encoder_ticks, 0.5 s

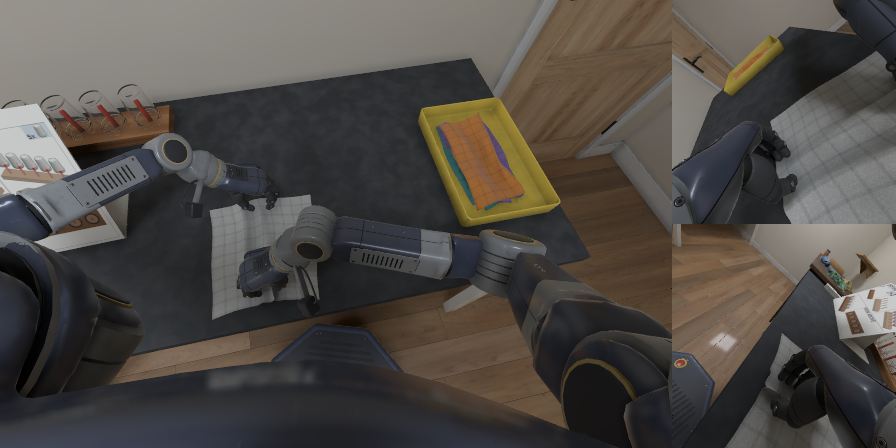R joints 3 39 -89 90 54 -56 -26, 234 166 15, 1 1 -100, -29 96 1, 27, tips 15 27 124, 21 68 125, 4 70 125, -13 67 122, -28 68 109. L joints 70 68 -113 86 105 -46 -67, 430 226 15, 1 -2 -100, -32 95 -2, 27, tips 15 -27 124, 21 -67 125, 4 -70 125, -13 -66 122, -28 -67 109. Torso joints 613. Base. Head 6 64. Camera 93 7 653, 43 4 -90, 10 -99 0
2086,2495,1041,3072,2667,1409,1749,27,15,27,124,21,68,125,4,70,125,-13,67,122,-28,68,109,2840,2820,767,3030,3247,1528,1282,27,15,-27,124,21,-67,125,4,-70,125,-13,-66,122,-28,-67,109,613,0,0,2048,2114,2778

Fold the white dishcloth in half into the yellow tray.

2088,2492,1038,3068,2668,1414,1744,11,16,36,122,20,63,124,4,64,124,-13,62,122,-28,65,109,2840,2817,766,3027,3248,1528,1278,17,15,-33,123,21,-64,125,4,-66,124,-13,-62,122,-28,-63,109,613,0,0,2048,2114,2777
